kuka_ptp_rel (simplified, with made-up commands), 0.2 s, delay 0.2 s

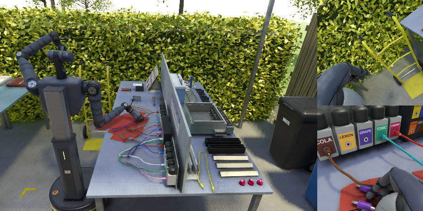R joints -1 0 41 104 137 74 -71, 325 -608 19, 41 -46 -79, -72 -69 2, 11, tips 14 28 125, 15 65 126, 7 44 74, -10 40 66, -22 40 59. L joints 129 33 -82 85 91 -99 52, 530 142 588, 0 0 -100, -100 0 0, 96, tips 15 12 123, 21 -106 124, 4 -106 125, -13 -107 122, -28 -104 102. Torso joints 761. Base. Camera -1493 -630 1081, 89 -7 -45, -6 -100 4

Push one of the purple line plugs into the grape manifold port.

R: PTP_REL {A1 -0.06, A2 0.01, A3 0.04, A4 -0.16, A5 0.04, A6 -0.16, A7 0.11}
R: GRIP(10.7)
L: PTP_REL {A1 0.02, A2 -0.05, A3 0.00, A4 -0.01, A5 0.00, A6 -0.02, A7 0.04}
